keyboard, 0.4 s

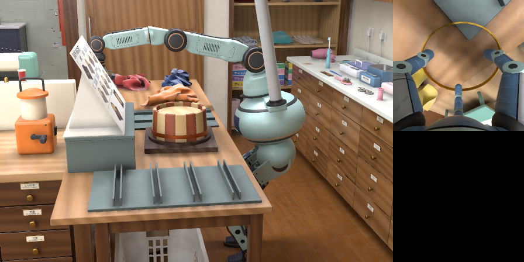R -437 580 2329, 2 100 -2, -93 1 -37, 103, tips 0 -60 146, 52 30 147, -51 30 147. Base. Camera 633, 0 30 95, 100 0 0

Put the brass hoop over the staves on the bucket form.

> a1 f9 w1
